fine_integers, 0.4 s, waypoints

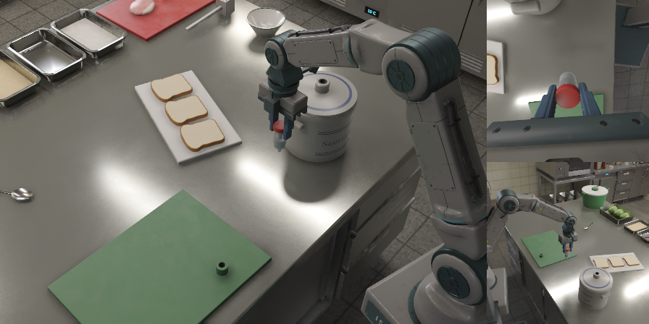R 113 -524 241, 0 1 -100, -20 98 1, 33. Base. Camera 727 280 1159, -37 -59 -71, -85 53 0
11348,-52425,24094,-3132,31247,117,3306,0,0,0

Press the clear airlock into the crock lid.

-1195,-59178,29319,-3138,31281,71,0,0,0,-5
